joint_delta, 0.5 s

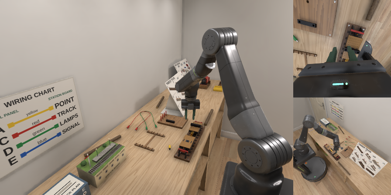R joints 37 42 86 0 52 33, 424 -359 107, 0 0 -100, -94 -35 0, 35. Torso joints 479. Base. Camera 149 589 651, 49 -79 -38, -86 -51 -6

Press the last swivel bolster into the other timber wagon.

R480547421499532305493 B500500500
